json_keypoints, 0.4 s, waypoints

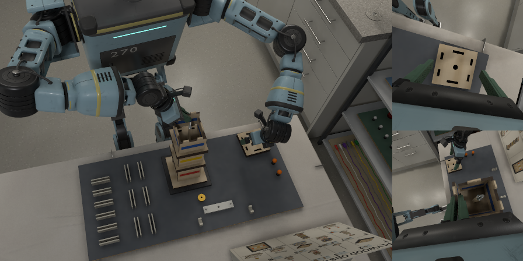R 407 61 322, 7 57 -82, 99 -12 0, 5. L 436 359 65, -42 4 -91, 7 100 1, 110. Base. Camera 984 -207 1250, -47 25 -84, 38 92 7
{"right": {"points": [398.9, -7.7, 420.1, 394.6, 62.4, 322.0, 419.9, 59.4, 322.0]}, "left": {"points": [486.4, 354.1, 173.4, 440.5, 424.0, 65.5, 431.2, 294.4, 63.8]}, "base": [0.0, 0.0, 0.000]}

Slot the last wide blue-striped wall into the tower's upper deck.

{"right": {"points": [403.0, -9.5, 420.0, 401.3, 60.2, 321.8, 421.6, 57.9, 321.9]}, "left": {"points": [486.3, 354.3, 173.4, 440.4, 424.2, 65.6, 431.1, 294.5, 63.9]}}
